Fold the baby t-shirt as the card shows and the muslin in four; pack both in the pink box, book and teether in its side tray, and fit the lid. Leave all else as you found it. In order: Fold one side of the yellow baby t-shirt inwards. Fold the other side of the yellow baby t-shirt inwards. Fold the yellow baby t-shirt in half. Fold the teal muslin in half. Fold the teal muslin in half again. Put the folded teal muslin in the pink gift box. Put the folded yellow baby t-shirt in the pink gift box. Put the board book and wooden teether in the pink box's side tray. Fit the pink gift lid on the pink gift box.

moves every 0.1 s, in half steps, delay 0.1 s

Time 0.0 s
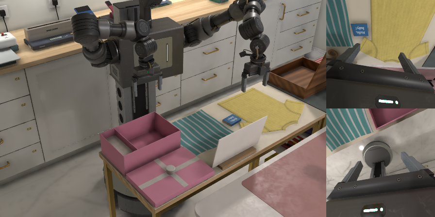C532 R482720634500600500411500454110e425634613 L604720643500600500589500546110e605641705

hold
R500496500 L500496500
R500488500e500488500 L500488500e500488500
R500478500e500476500 L500476500e500476500
R500466500e502464499 L498466501e500464500
R498456501e500458500 L498456501e500458500
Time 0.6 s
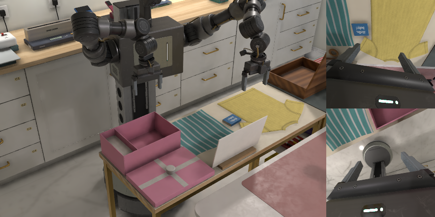C532 R482717634500600500411500454110e425632613 L604718643500600500589500546110e605639705

R500446500e497452503 L500446500e497452500
R500444500e495450504 L500444500e496450501
R500450500e497452503 L500450500e497452500
R498454501e500456500 L500454500e500456500
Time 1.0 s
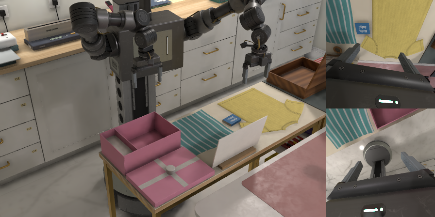C532 R482707634500600500411500454110e424623613 L604708643500600500589500546110e604630705

R500456500e500456500 L500456500e500458500
R500458500e500458500 L500458500e500458500
R500460500e502458499 L500460500e500458500
R498458501e502458499 L500458500e500458500
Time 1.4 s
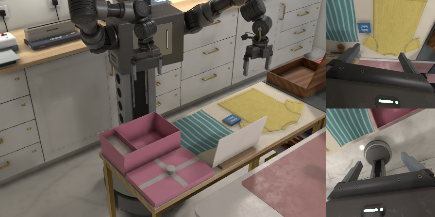C532 R482698634500600500411500454110e424614613 L604699643500600500589500546110e604621706

R500458500e502458499 L500458500e502458499
R500458500e500456500 L500456500e500456500
R500456500e500456500 L500456500e500456500
R500456500e500456500 L500456500e500456500
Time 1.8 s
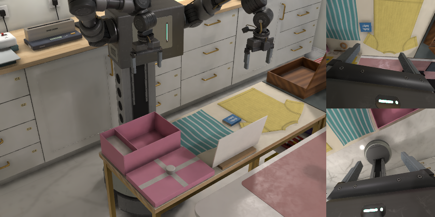C532 R482690634500600500411500454110e424605613 L604690643500600500589500546110e604612705

R500456500e500456500 L498458501e500458500
R500458500e500458500 L498456501e500458500
R500458500e500458500 L500458500e500458500
R500458500e502458499 L500458500e500458500
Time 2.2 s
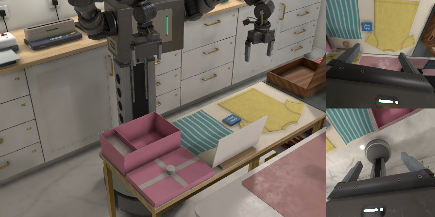C532 R482681634500600500411500454110e424596613 L604681643500600500589500546110e604603705

R498458501e500456500 L500458500e500456500
R498460501e502458499 L500460500e502458499
R500468500e503462495 L500468500e504462499
R500478500e505474493 L500480500e504474499
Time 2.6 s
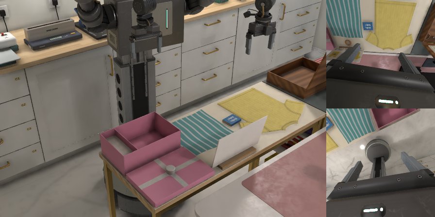C532 R482672634500600500411500454110e424588613 L604673643500600500589500546110e604595705

Re503488497 L500490500
hold
hold
hold
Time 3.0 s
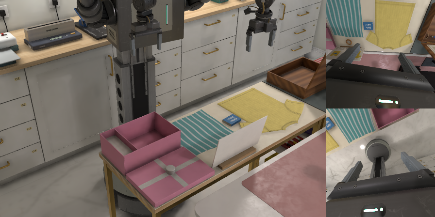C532 R482670634500600500411500454110e425585612 L604670643500600500589500546110e605591705

hold
hold
L500500500 B500500504
B501500513
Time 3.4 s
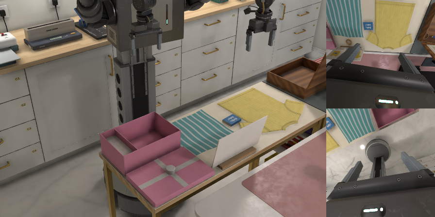C532 R482670634500600500411500454110e425584613 L604670643500600500589500546110e605591705

B503500526
L503500503 B504500539
R506500500 B505500550
L504500505 B506500560
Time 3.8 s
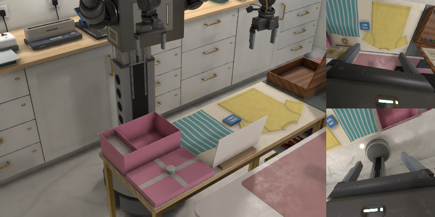C532 R489670634501600500415501448110e433584609 L610670651500600500585500552110e607591713

B507500567
B507500573
R500498503 L501500502 B508501576
B508501578
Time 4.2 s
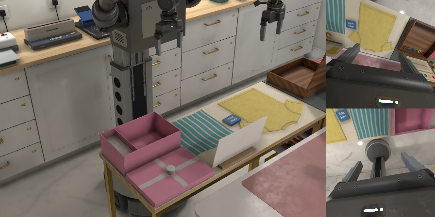C532 R509670637500600500426500432110e459585601 L624670678500600500574500568110e609591738

R501500502 B508501578
B507501574
B507501568
R497498500 B506500561
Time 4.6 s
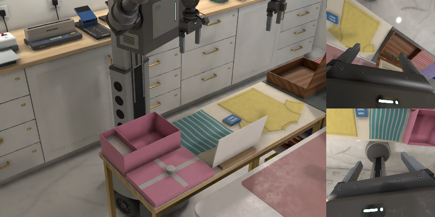C532 R532670646500600500444500417110e491585599 L635670711500600500556500583110e606592766

B505500551
L497498497 B504500541
R497500497 B503500530
R497500497 B502500517
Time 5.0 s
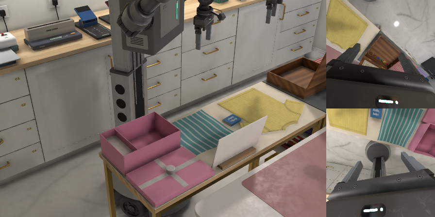C532 R546670654500600500458500409110e513584602 L637670735500600500543500591110e600591785

L499498496 B504500504
L498498494 B513500495
B528500488
B542499483
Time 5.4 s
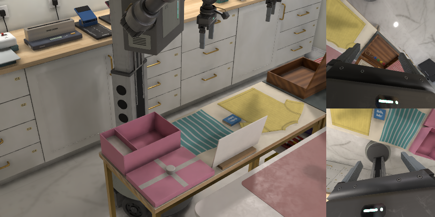C532 R548669655501600500460500408110e518585602 L638670738500600500540500592110e600591787

B553499479
R510504494 B558499479
B558499479
B552499480
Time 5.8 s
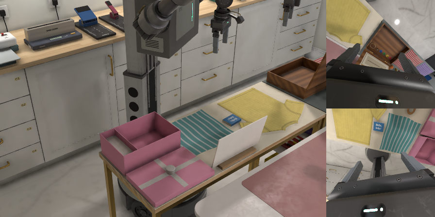C532 R565670642500600500455500411110e530585591 L658670720500600500545500589110e623591771

L491494502 B543499484
L493494504 B530500489
B514500495
hold
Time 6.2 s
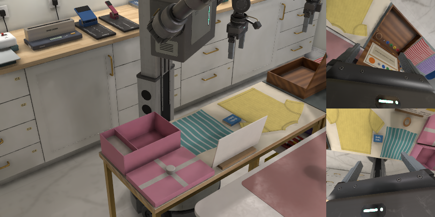C532 R578670629500600500450500413110e540584580 L675671703500600500550500587110e642591756

hold
hold
hold
hold
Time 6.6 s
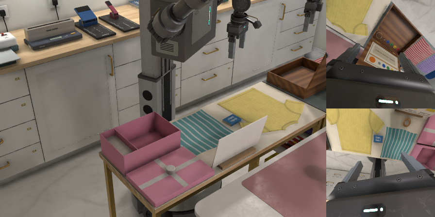C532 R577669630501600500450500413110e541584580 L675670703500600500550500587110e642591755

hold
hold
hold
hold
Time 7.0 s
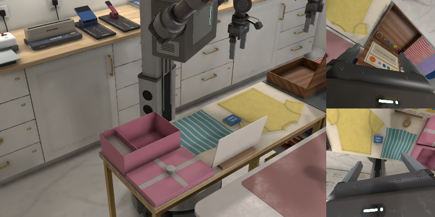C532 R578670629500600500450500413110e541585580 L676670702500600500550500587110e643591755

hold
R502504496500506500460 L497504497500506500460
R503508495500512500460 L492508494500512500460
R502510493500518500460 L486512493500518500460
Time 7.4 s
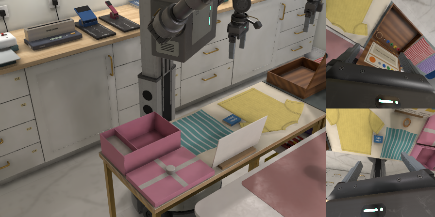C532 R578670629500600500449500414109e541585580 L675670703500600500551500586110e642591755

R501510492500524500460 L482512492500524500460
R501514489500528500460 L479516491500528500460
R502516487500530500466 L477518488500530500460
R505518488500534500500 L474522488500534500470
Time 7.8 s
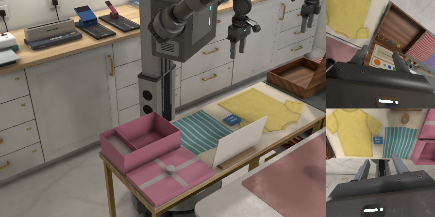C532 R578672628500600500436500423056e542586578 L672673701500600500564500577064e643592755

R505522488500540500500 L470524486500540500500
R507526486500544500500 L466528487500544500500
R505526485500546500500e506514492 L461530486500548500500e500500494
R508528485500552500500 L459532483500552500500
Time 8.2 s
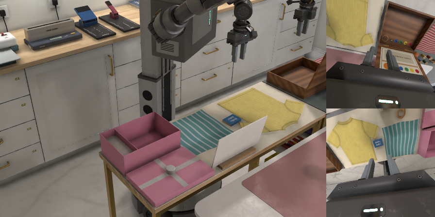C532 R579677625500600500418500443036e543590576 L666678698500600500582500557034e644593755

R508532485500556500500 L453534482500554500500
R510534484500558500500 L449536480498556501500
R510534484500556500500 L450536482498558501500
R510534487500556500500 L450538482500558500500e503506476
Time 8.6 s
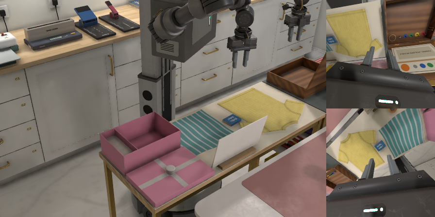C532 R581683622500600500403500477036e545594574 L657685695500600500597500523034e644594753

R508536488500556500500 L449538483500556500500e502504472
R508536488499558498500 L446536483501556502500
R509536489499558498500e513522494 L446536483501556502500
R511536491500558500500e513522497 L444538484500558500500
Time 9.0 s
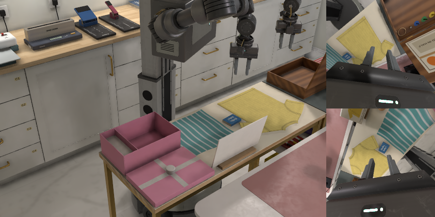C532 R583690619500600500401500517036e548600572 L646692692500600500599500483034e645595748

R512538492500556500500 L442540484498558501500
R515538493500556500500 L440540485498556501500
R515538495500556500500 L440540485500556500500
R515540495500558500500 L439540487500556500500e498514449
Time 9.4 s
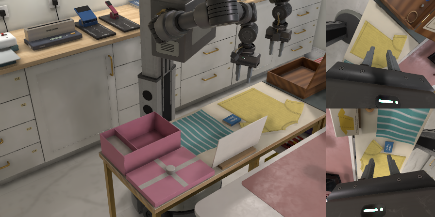C532 R585698617500600500416500554036e551605571 L635700688500600500584500446034e646598740

R516540497499558498500 L437540485500558500500
R516542497499558498500 L436540487500558500500
R514542498500556500500 L437540485500558500500
R514542498500556500500e518530500 L437542485498556501500
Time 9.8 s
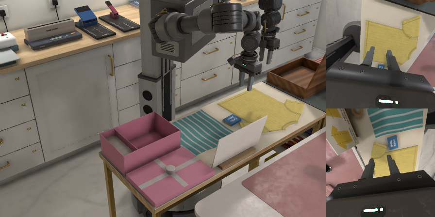C532 R588706616500600500444500583036e556612571 L622709686500600500556500417034e645602729

R514542498500556500500e518528503 L437542485498556501500
R513542500500558500500 L439540484500556500500
R510542499500558500500 L439540484500558500500
R510542499499558498500 L439538481500558500500e476530426
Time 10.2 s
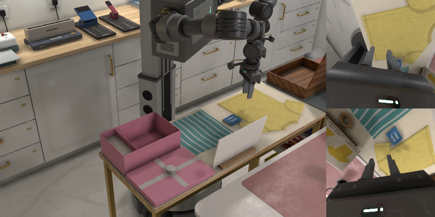C532 R591715616499600500481500598036e560618571 L610717683500600500519500402034e644608716

R513542500499558498500 L439536481500556500500e472528427
R511540501500558500500 L439536481500556500500e467532428
R510542502500556500500 L439536481500556500500e468538432
R510542502500552500500 L442536481500554500500e465538435
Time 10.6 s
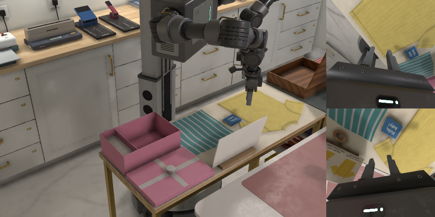C532 R593723616499600500521500598036e563626572 L597725679500600500479500402034e638615701

R510544502499550498500 L448538482500550500500e464538439
R508544501500546500500 L452540484500546500500
R507544502500542500500 L456540485500542500500e479556457
R507542502500538500500 L460538487498538501500e491570471
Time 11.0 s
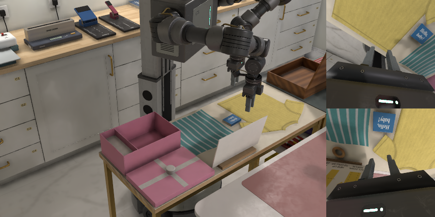C532 R595732616499600500554500584036e565634572 L586733676500600500446500416034e631623689

R506542500499534498500 L464538489498534501500e493572477
R504544502499528498500 L469542492500528500500e494578481
R504544502500524500500 L472544492500524500500e493582485
R503542500502520499500 L478544493500520500500e498576491
